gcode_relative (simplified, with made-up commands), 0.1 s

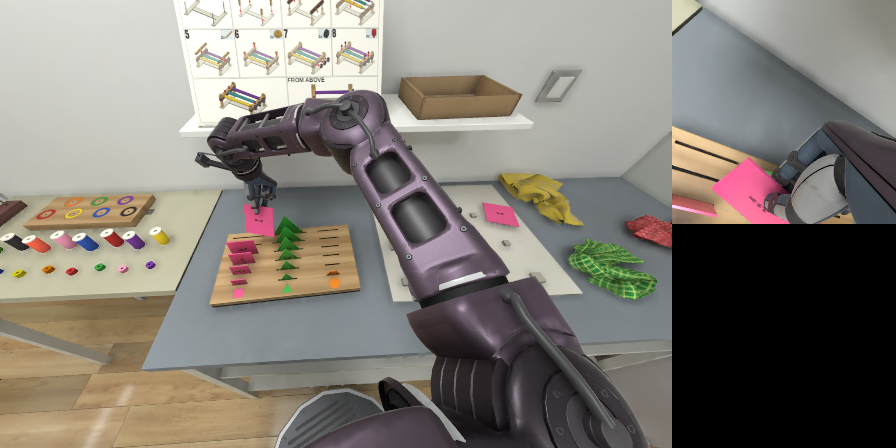R 598 -63 154, -30 23 -93, 70 -61 -38, 0, tips 12 28 104, 19 40 105, 4 39 104, -9 36 48, -19 35 44. Base. Head -28 47. Camera 122 -39 556, 60 -32 -73, -47 -88 0

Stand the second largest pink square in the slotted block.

G91 G1 X8.4 Y11.0 Z-8.3 A-0.8 B-1.3 C3.8 S0.0
